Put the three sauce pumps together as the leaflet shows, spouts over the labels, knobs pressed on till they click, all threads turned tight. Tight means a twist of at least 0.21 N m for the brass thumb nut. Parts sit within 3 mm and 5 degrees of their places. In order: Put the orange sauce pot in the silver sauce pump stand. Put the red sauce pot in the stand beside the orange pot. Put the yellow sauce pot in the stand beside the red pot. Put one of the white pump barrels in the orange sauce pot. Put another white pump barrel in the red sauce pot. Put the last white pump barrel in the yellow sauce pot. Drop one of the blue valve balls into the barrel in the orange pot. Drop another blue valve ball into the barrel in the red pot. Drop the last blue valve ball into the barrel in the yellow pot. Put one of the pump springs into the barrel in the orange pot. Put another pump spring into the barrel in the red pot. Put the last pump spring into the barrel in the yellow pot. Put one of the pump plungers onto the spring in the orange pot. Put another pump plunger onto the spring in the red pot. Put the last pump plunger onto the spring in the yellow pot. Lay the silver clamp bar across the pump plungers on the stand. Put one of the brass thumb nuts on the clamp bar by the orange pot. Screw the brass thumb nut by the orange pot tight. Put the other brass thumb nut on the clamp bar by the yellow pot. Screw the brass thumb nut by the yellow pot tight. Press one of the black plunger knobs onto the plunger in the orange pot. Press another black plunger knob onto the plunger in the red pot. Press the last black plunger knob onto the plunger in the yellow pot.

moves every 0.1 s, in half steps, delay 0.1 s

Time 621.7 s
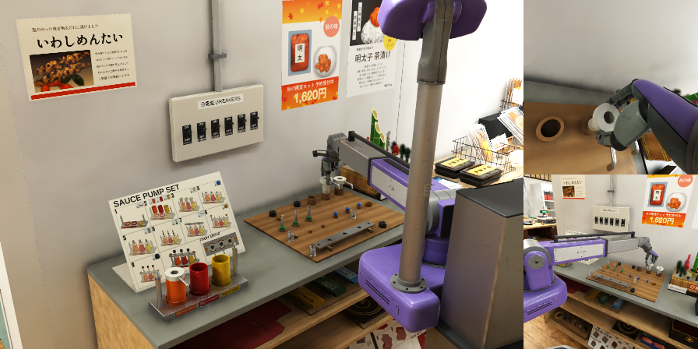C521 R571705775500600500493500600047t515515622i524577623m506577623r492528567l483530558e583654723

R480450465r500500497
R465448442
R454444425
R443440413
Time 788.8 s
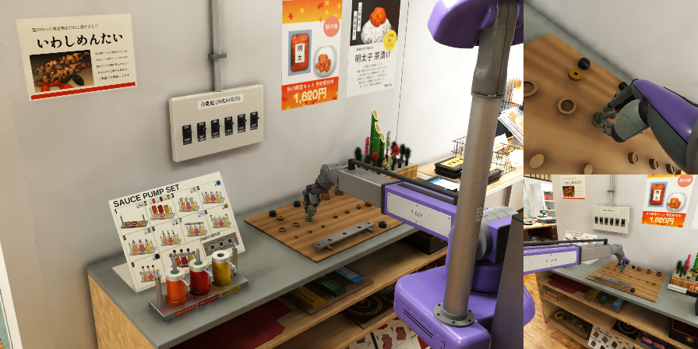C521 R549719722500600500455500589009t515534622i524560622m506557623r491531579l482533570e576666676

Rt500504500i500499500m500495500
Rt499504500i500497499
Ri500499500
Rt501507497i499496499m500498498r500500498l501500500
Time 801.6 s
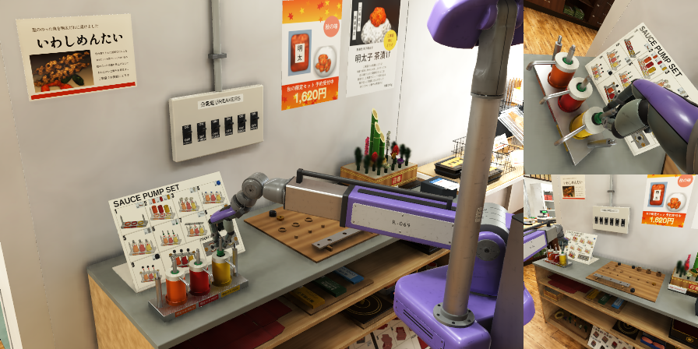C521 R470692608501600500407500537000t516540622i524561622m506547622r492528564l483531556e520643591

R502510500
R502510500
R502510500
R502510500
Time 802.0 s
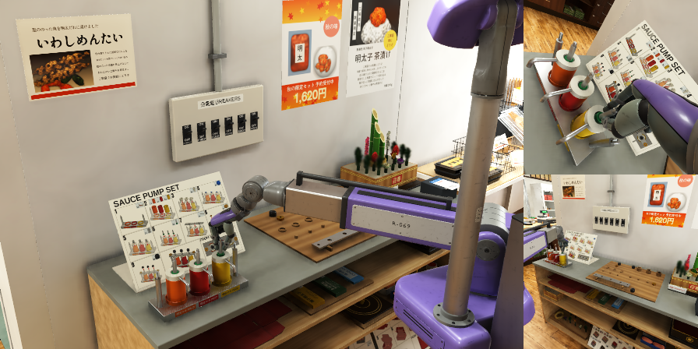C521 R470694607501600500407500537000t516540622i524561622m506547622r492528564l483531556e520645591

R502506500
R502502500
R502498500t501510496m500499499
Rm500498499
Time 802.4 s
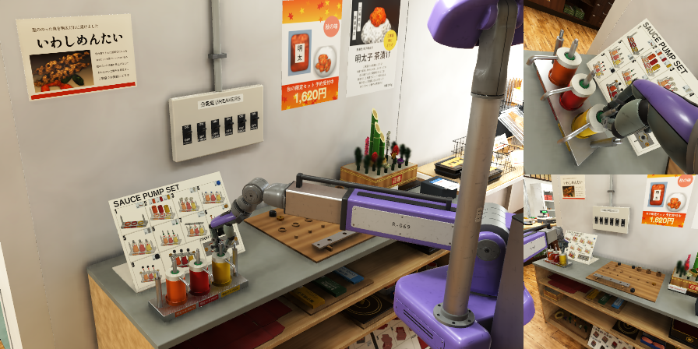C521 R470696607501600500407500537000t516540622i524561623m506547621r492528564l483531556e520646591

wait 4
Rt501507498i499495499m500499499
R502500500t500502500i500499500m500499500r500500499
Rt500499500i500501500m500501500r500500499
R502498500r499500500
R502492500t500499499i500501500m500502500r499500500
R502484500i500501500m500502500r500500499
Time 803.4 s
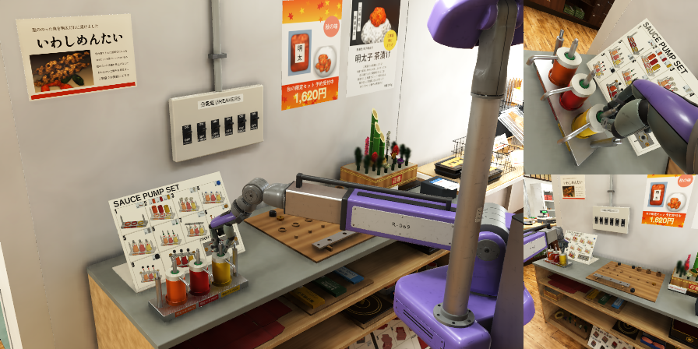C521 R470696607501600500407500537001t516538622i524562623m506548621r492528564l483531556e520646591

R502470500t500496499i500504500m500504500r501500500
R504458500t499492500i500507500m500511501r500500503l500500505
R504452500t499490500i500509500m500517501r499501507
R502452500t499490500i500509500m500517501r499501505l500501509
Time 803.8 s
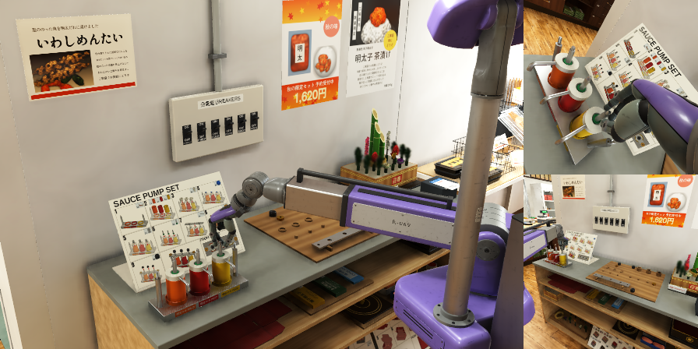C521 R470690608501600500407500537013t515533622i524567623m506555622r492528566l483531559e520642591

R502468500t500494500r499502508l500500505
Ri500502500m500506500r500502506l500500506
R502496500i500499500l500500505
Ri500497500r500501503l500501505
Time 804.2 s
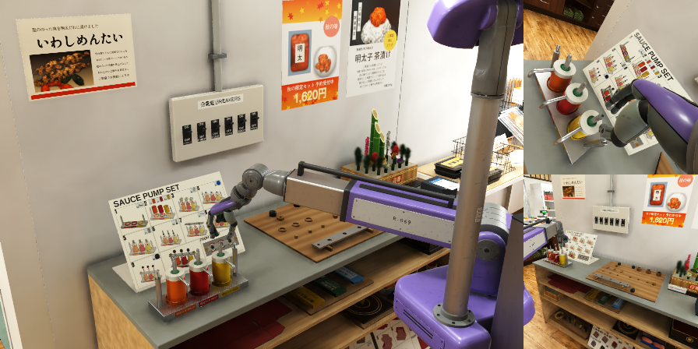C521 R470685608501600500407500537031t515525622i524574623m506570623r491531575l482531566e520637591

Ri500497500l500501502
R508494504t500496500i500502500m500504500l500501502
R519490511500502500500t500492500i500507500m500508500l500501502
R539488524500504500500t500489500i500510500m500510500
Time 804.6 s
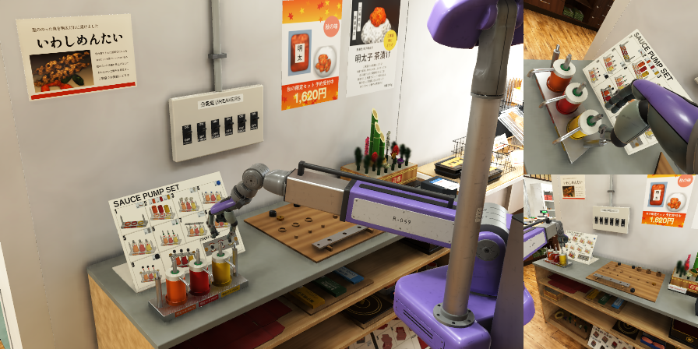C521 R471684608501600500407500537034t515524622i524573623m506572623r491531578l482532569e521636591

R562492540500508500500t500491500m500508500
R579496553500510502500
R591502561500512500500
R596504566500514500500
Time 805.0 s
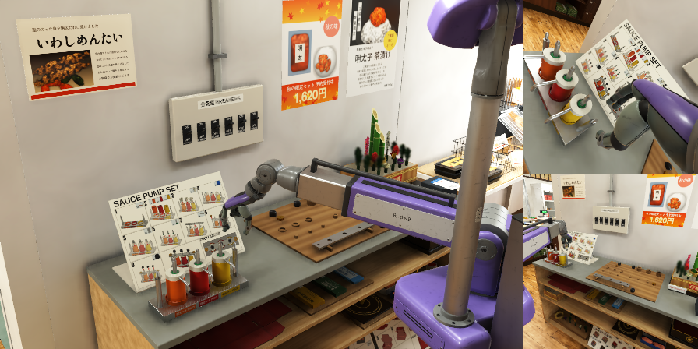C521 R483683616500600500409500542052t515514622i524581623m506581623r491531578l482532570e530636595

R598508566500514500500
R598508566500514500500
R598510566500514498500
R598510566500514498500
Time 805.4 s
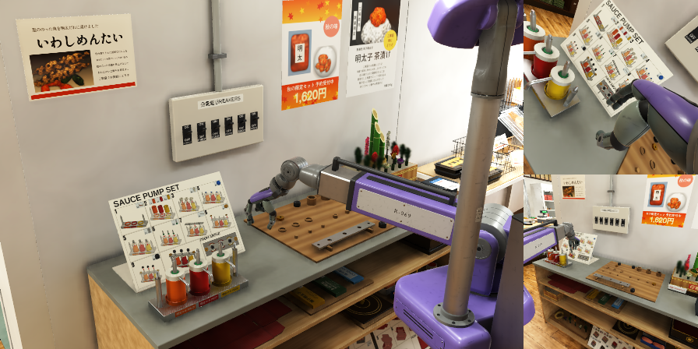C521 R502685629499600500414500550053t515513622i524581623m506582623r491531578l482532570e547637603

R598514566500512498500
R598516566500512498500
R598518566500514500500
R596516566502514500500
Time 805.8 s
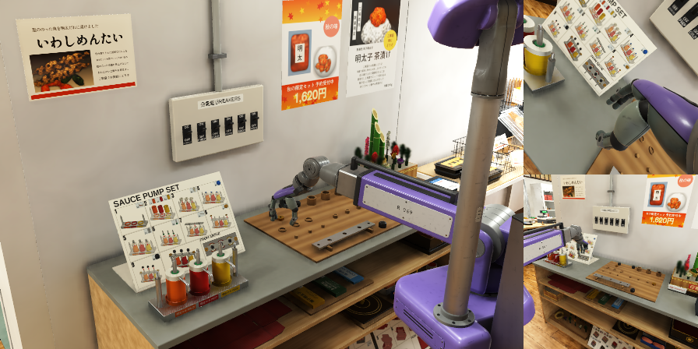C521 R518688641500600499418500557053t515513622i524581623m506582623r491531578l482532570e562640611

R596516566502514500500
R596518566502514498500
R596520566500514498500
R594522564500512498500
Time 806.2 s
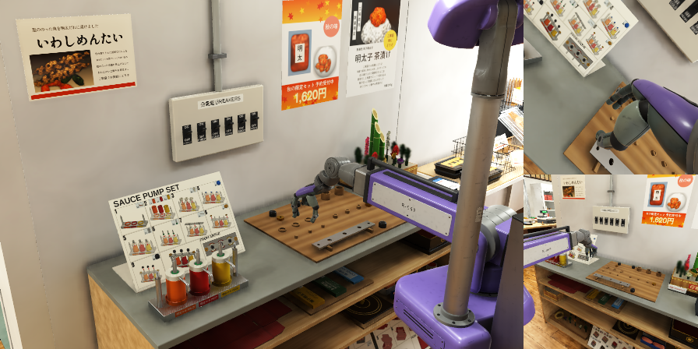C521 R539692655499600500424500565053t515513622i524581623m506582623r491531578l482532570e577643619

R594524564500512498500
R594528564502514498500
R594530564502514500500
R592532564502514500500
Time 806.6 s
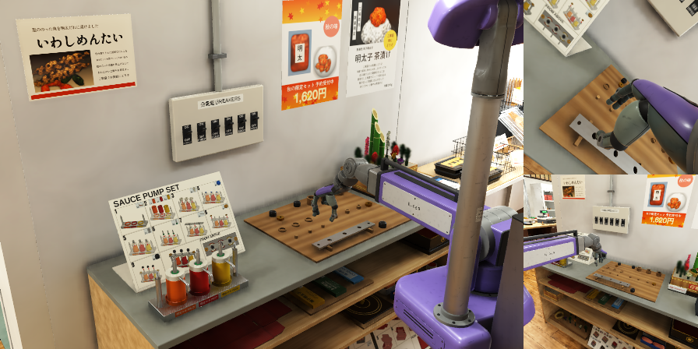C521 R558698668500600500430500572053t515513622i524581623m506582623r491531578l482532570e590647628

R591534561500512500500
R581534555500512498500
R568532544500510498500
R544530529
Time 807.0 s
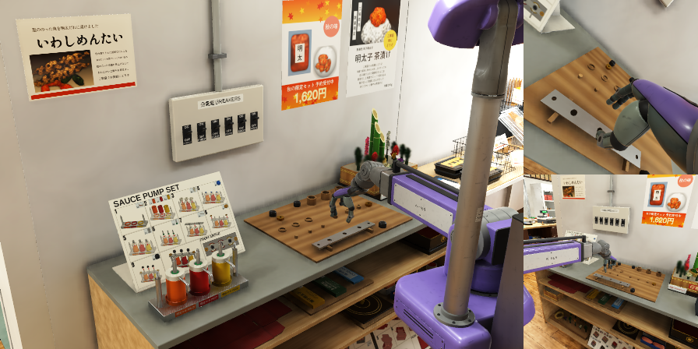C521 R573704679499600500435500576053t515513622i524581623m506582623r491531578l482532570e603652637

R523530515
R510524505
hold
R502502498
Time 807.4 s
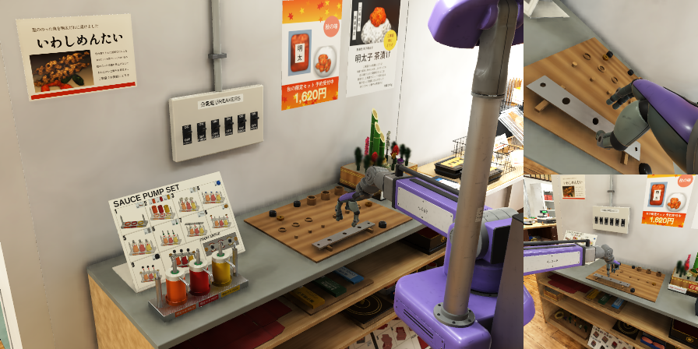C521 R579710683500600500437500578053t515513622i524581623m506582623r491531578l482532570e607657640

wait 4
R500498500
hold
R500498498
R500500498
hold
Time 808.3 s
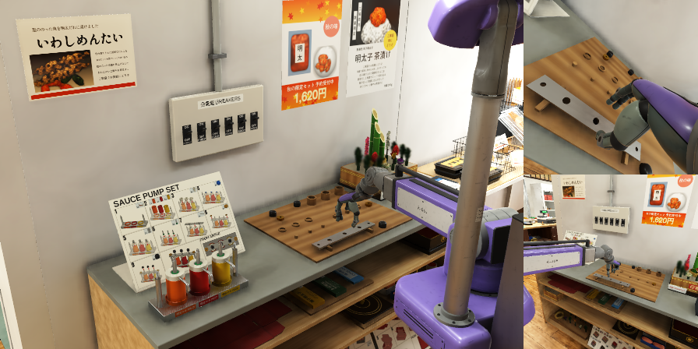C521 R579710683500600500437500578053t515513622i524581623m506582623r491531578l482532570e607658640

hold
R500512502
R498528504
R496542504
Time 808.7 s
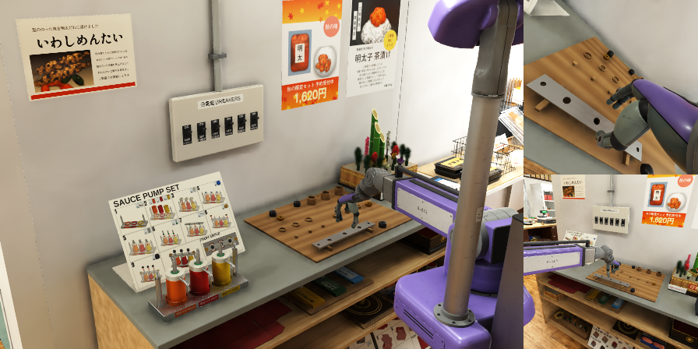C521 R578712683500600500437500578053t515513622i524581623m506582623r491531578l482532570e607658640

R496546502
R498542500
R500534500
R502518500
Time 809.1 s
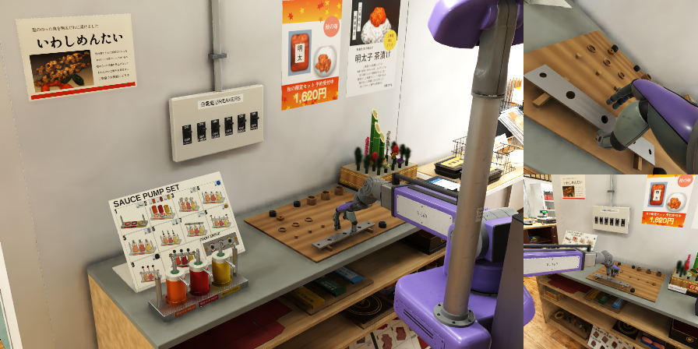C521 R577721683500600500437500578053t515513622i524581623m506582623r491531578l482532570e606666641

hold
R502500498
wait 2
Rt500502500i500496500m500497500
Rt500504500i500495500m500495500
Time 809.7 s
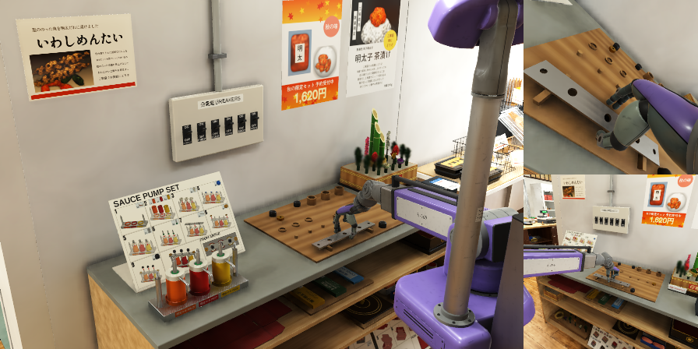C521 R577723683500600500437500578053t515513622i524581623m506582623r491531578l482532570e606668641

Ri500495500
Rt500503500i500495500m500495500
Rt500502500i500495500m500495500
Rt500502500i500495500
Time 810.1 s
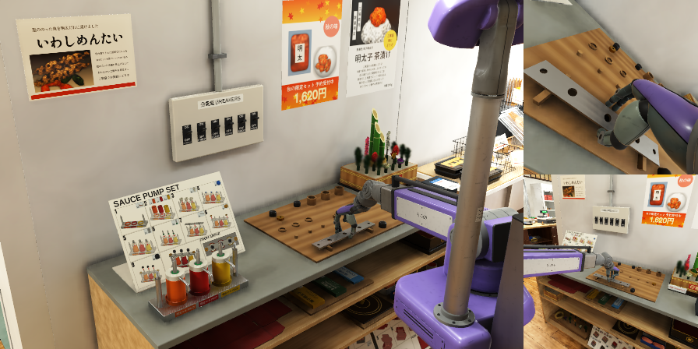C521 R578723683500600500437500578043t515517622i524575623m506576623r491531578l482532570e606668641

Rt500502500i500495500m500496500
Rt500503500m500496500
Rt500504500i499500500m500495500
Rt500501500i499498500m501500500
Rt501511498i499493499m500496499r500499498l501500499
Rt502521495i499487498m500491497r500499496l501499496
Rt502528491i499484496m499486495l502499496
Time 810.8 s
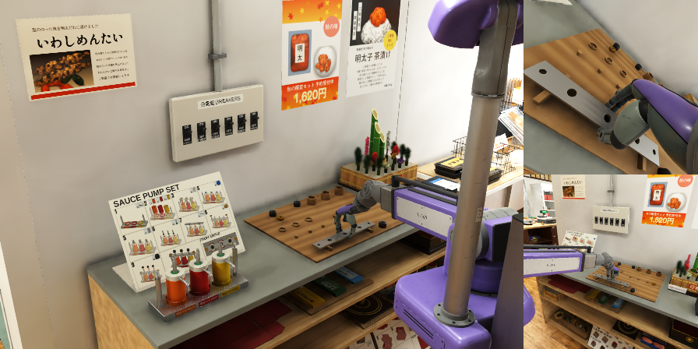C521 R577723683500600500437500578037t515519622i523571623m507571623r491531578l482532570e606668641

Rr500499496l502499496
Rt502528491i498483496m499486495r500499496l502500496
Rr500499496l501499496
Rr500499496l501499496
